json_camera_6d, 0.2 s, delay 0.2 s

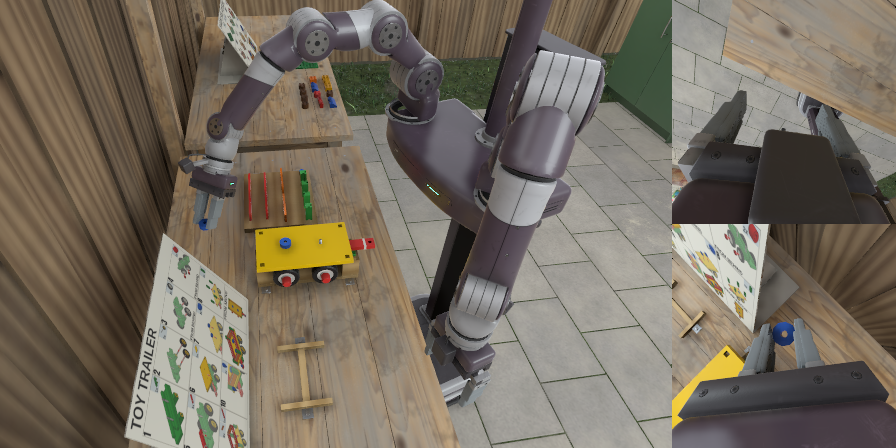R -308 -7 1036, -27 94 23, -90 -33 30, 28. L 199 259 768, -3 73 69, -41 -63 65, 94. Base. Camera 1693, 3 -72 -69
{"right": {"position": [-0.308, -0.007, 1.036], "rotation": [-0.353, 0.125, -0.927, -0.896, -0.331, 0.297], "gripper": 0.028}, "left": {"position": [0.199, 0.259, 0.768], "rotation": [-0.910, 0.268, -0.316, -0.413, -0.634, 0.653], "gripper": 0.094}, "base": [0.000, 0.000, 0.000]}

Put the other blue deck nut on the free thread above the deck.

{"right": {"position": [-0.204, -0.050, 1.046], "rotation": [-0.346, 0.129, -0.929, -0.903, -0.314, 0.293], "gripper": 0.000}, "left": {"position": [0.200, 0.258, 0.768], "rotation": [-0.910, 0.267, -0.317, -0.414, -0.634, 0.653], "gripper": 0.094}, "base": [0.000, 0.000, 0.000]}
